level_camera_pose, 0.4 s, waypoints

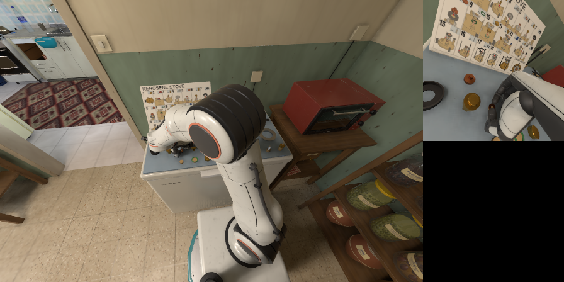R -177 689 500, 0 100 0, 37 0 93, 4, tips 24 46 155, 26 82 157, 9 62 105, -14 57 94, -30 56 85. Base. Head -8 50. Camera 708, 0 77 64, 100 0 0
R456672375500600500537500593004t500500500i500500500m500500500r500500500l500500500 B500500500 E500500

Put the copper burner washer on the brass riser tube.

R456672375500600500538500593000t501503499i500497498m500499495r500500496l500500496 B500499500
